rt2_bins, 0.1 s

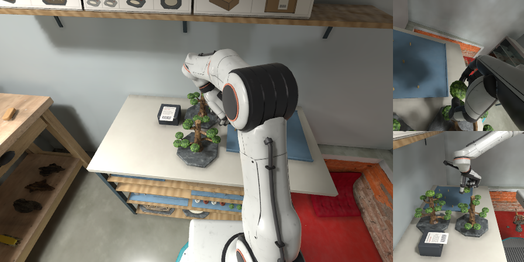R 595 43 194, 11 -7 -99, -56 -83 -1, 30, tips 23 32 157, 23 102 160, 9 64 89, -15 60 80, -31 59 72. Base. Camera 20 159 786, 65 2 -76, 3 -100 0

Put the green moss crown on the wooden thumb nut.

0 120 143 140 128 128 131 227 128 128 128 128 128 128 128 128 128 128 128 128 128 128 128 128 128 128
